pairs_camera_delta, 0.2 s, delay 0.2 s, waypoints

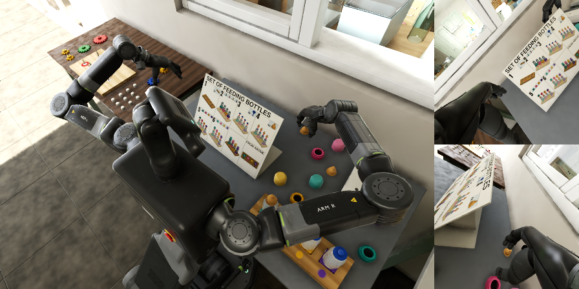R 349 -60 982, 9 59 80, -32 -74 59, 47, tips 15 16 125, 24 78 126, 7 78 125, -10 41 66, -22 39 59. L -211 -270 1064, 10 58 81, -88 43 -20, 96, tips 15 12 123, 21 -106 124, 4 -106 125, -13 -107 122, -28 -104 102. Base. Camera 974, -10 -58 -81

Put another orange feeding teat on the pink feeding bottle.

R: position x=+47 y=-64 z=+91 rotation rx=+3.2 ry=+17.6 rz=+23.2 thumb thumb_x=+0 thumb_y=+0 thumb_z=+0 index index_x=+0 index_y=+0 index_z=+0 middle middle_x=+0 middle_y=-1 middle_z=+0 ring ring_x=+0 ring_y=+0 ring_z=-1 little little_x=+0 little_y=+0 little_z=-1 | L: position x=+0 y=+0 z=+0 rotation rx=+0.1 ry=-0.2 rz=-0.2 | base forward=+0 left=+0 turn_left=+0.0
